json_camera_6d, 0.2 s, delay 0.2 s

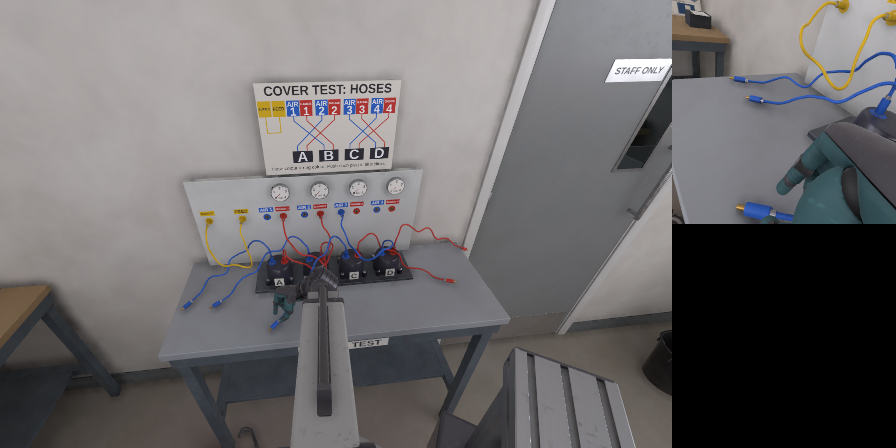R -184 292 963, -32 89 32, -67 -45 59, 8, tips 15 29 122, 15 66 123, 6 36 87, -8 31 78, -18 32 71. Base. Head -64 35. Camera 1696, 0 -82 -58
{"arm": {"position": [-0.184, 0.292, 0.963], "rotation": [-0.673, 0.025, -0.740, -0.668, -0.449, 0.593], "gripper": 0.008, "thumb": [0.015, 0.029, 0.122], "index": [0.015, 0.066, 0.123], "middle": [0.006, 0.036, 0.087], "ring": [-0.008, 0.031, 0.078], "little": [-0.018, 0.032, 0.071]}, "base": [0.000, 0.000, 0.000], "head": [-1.123, 0.615]}

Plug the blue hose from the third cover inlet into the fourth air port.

{"arm": {"position": [-0.194, 0.322, 0.979], "rotation": [-0.658, 0.084, -0.749, -0.700, -0.434, 0.567], "gripper": 0.008, "thumb": [0.015, 0.029, 0.122], "index": [0.015, 0.066, 0.122], "middle": [0.006, 0.036, 0.087], "ring": [-0.009, 0.031, 0.078], "little": [-0.018, 0.033, 0.071]}, "base": [0.000, 0.000, 0.000], "head": [-1.123, 0.615]}
